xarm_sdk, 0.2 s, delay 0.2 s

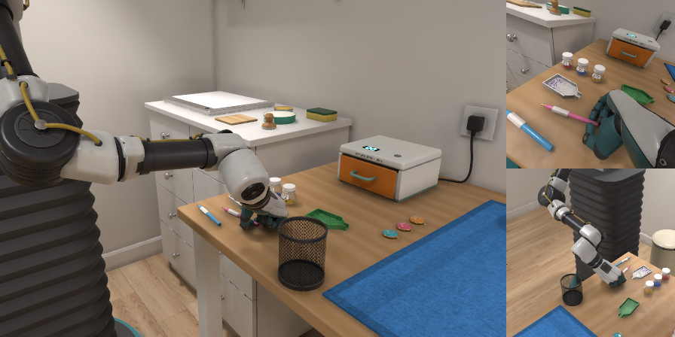R 413 -387 -5, -4 40 -91, 99 10 0, 0, tips 18 35 105, 19 55 107, 6 43 72, -10 40 64, -21 39 58. Camera -38 -995 404, 56 76 -34, 80 -60 -1
arm.set_servo_cartesian([413.2, -386.8, -4.5, 179.9, -24.0, 95.9])
arm.set_gripper_position(0)
arm.move_thumb(17.7, 35.3, 105.2)
arm.move_index(18.8, 54.9, 107.1)
arm.move_middle(6.1, 43.3, 72.2)
arm.move_ring(-9.9, 40.0, 63.8)
arm.move_little(-21.4, 39.1, 57.5)

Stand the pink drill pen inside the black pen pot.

arm.set_servo_cartesian([413.5, -386.8, 0.0, 179.9, -24.0, 95.9])
arm.set_gripper_position(2)
arm.move_thumb(17.7, 37.3, 105.2)
arm.move_index(18.8, 52.9, 107.1)
arm.move_middle(6.1, 43.3, 69.2)
arm.move_ring(-9.9, 40.9, 61.2)
arm.move_little(-20.4, 40.1, 55.5)
